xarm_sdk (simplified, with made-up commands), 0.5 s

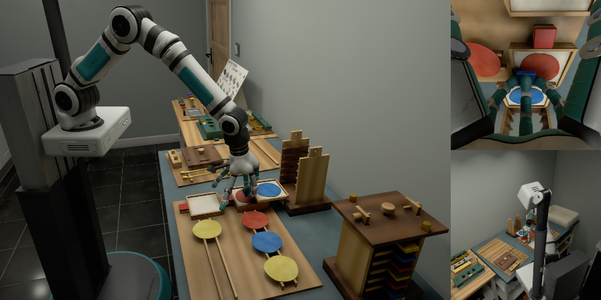R 655 -172 69, 18 3 -98, 60 79 13, 87, tips 0 -125 123, 112 -36 129, 15 16 146, 5 -6 133, -20 -9 147. Base. Camera 619 -1053 647, -4 90 -44, 100 4 -1
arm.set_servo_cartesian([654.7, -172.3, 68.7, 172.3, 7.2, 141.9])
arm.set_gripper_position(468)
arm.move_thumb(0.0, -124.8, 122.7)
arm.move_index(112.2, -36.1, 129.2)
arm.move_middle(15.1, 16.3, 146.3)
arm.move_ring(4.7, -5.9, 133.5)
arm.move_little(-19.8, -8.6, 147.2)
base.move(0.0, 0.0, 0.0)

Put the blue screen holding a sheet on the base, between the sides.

arm.set_servo_cartesian([666.5, -167.5, 69.0, 172.1, 7.3, 141.9])
arm.set_gripper_position(387)
arm.move_thumb(0.0, -124.8, 122.6)
arm.move_index(112.0, -36.0, 129.5)
arm.move_middle(4.2, 6.6, 139.4)
arm.move_ring(4.2, -4.1, 135.1)
arm.move_little(-7.5, -0.3, 140.6)
base.move(0.0, -0.1, 0.0)
